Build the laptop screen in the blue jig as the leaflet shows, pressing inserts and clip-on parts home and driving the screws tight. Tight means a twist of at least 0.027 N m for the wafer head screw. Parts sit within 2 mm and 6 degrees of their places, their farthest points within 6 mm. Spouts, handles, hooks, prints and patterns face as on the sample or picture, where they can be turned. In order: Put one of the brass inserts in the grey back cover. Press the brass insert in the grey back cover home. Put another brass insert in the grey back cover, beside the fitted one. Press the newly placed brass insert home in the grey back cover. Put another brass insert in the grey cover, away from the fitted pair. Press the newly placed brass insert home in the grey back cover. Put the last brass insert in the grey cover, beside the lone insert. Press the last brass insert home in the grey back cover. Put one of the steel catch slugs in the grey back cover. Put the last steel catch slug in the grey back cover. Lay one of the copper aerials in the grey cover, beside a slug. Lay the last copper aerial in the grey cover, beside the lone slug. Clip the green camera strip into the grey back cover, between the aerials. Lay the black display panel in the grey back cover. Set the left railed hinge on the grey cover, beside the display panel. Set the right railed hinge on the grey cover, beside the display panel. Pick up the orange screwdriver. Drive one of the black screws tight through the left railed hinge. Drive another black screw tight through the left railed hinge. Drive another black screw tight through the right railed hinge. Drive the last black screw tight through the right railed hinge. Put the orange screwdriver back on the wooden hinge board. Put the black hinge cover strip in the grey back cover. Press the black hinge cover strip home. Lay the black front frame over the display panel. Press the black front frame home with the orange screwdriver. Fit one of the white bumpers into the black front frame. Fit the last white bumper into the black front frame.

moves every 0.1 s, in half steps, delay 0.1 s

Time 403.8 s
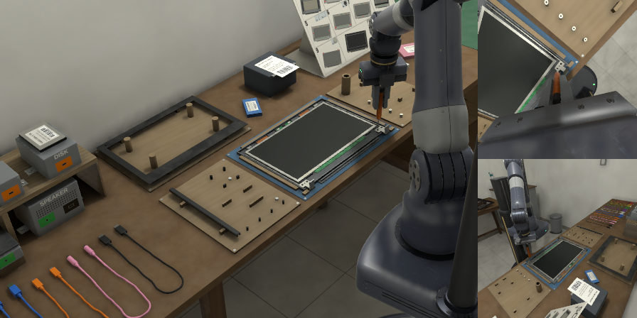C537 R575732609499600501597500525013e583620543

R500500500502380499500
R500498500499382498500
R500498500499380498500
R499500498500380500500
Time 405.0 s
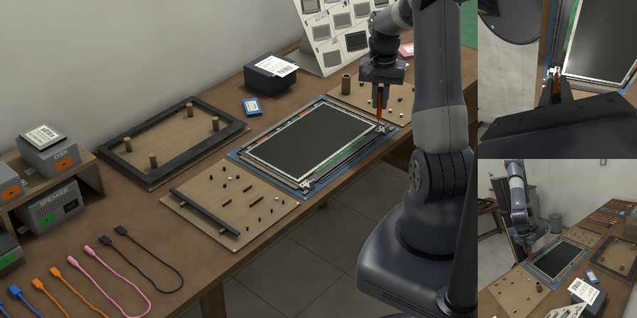C537 R575732609500600499402500522013e583621544

R500506500500544500500
R502506499500594500500
R502506499501618502500
R502506499500622500500
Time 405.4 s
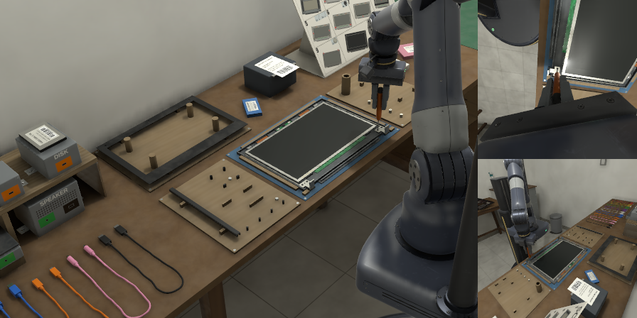C537 R575732609500600499410500544013e583621544

R500506500500622500500
R499506498500622500500
R499506498500622500500
R500506500500622500500
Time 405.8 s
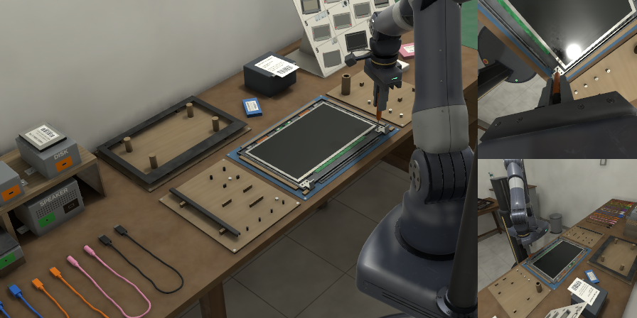C537 R575732609499600500478500598013e583621543

R500506500500622500500
R500506500500622500500
R500506500500622500500
R500506500502622499500
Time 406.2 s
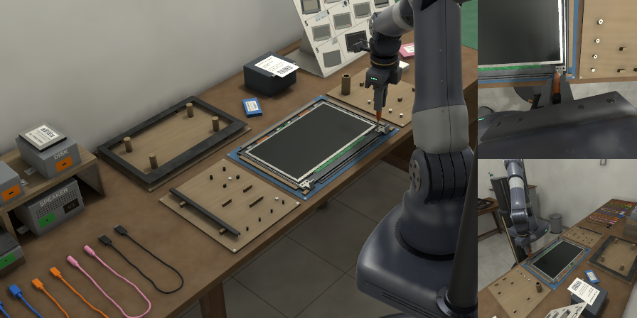C537 R575732609499600500563500578013e583620543

R499506498502622499500
R500506500500622500500
R502506499501622502500
R502506499500622500500
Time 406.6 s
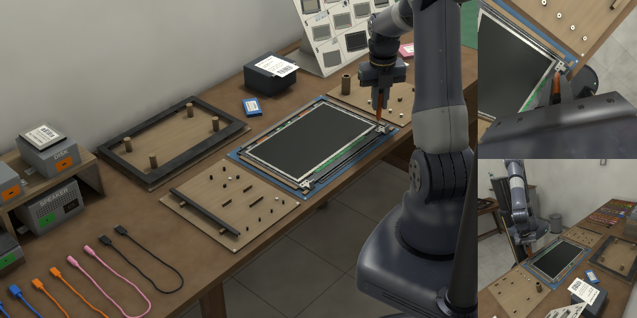C537 R575732609500600501600500500013e583620543

R500506500500622500500
R500506500500622500500
R500506500500620500500
R500506500500622500500
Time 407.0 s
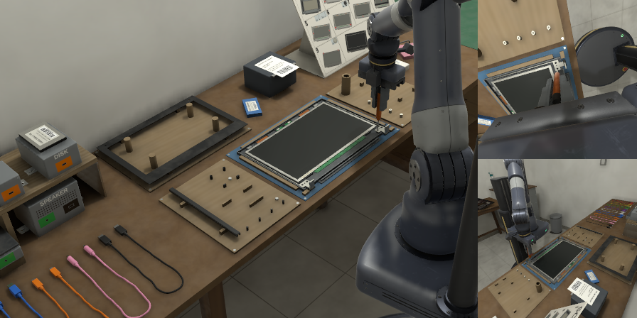C537 R575732609501600501562500422013e582620543

R502506499500622500500
R502506499502624499500
R502506499500622500500
R500506500500622500500
